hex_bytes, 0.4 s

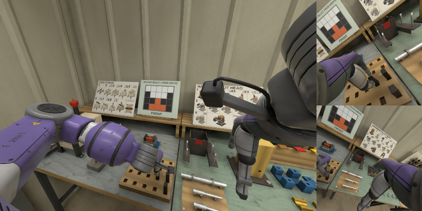R 164 185 164, 0 100 0, 49 0 87, 96, tips 15 -12 123, 21 106 124, 4 106 125, -13 107 122. L -2 448 357, 1 100 5, -21 5 -98, 8, tips 15 -30 125, 15 -64 125, 7 -43 74, -10 -40 66. Base. Camera 1289, 0 34 94, 100 0 0

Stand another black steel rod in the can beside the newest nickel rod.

8008008008008008000008008008008008008008008008008008008008087FD809800800800FFF8017CB800801849802800800800800800800800800800
